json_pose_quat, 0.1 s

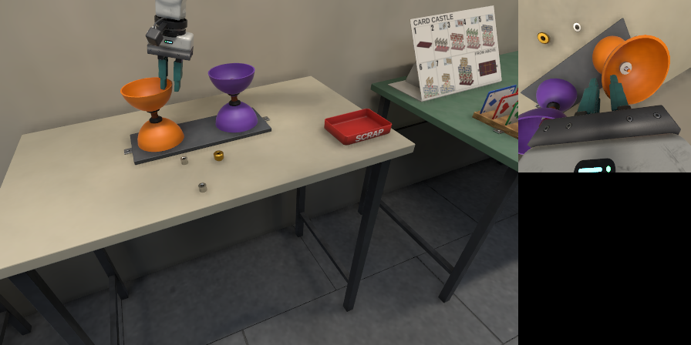R 801 278 170, 8 21 -98, 35 91 22, 22. Base. Camera 20 346 461, 74 -27 -61, -38 -93 -5
{"arm": {"position": [0.801, 0.278, 0.170], "rotation": [0.019, 0.180, 0.977, 0.110], "gripper": 0.022}, "base": [0.000, 0.000, 0.000]}

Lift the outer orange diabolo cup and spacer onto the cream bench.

{"arm": {"gripper": 0.000}}
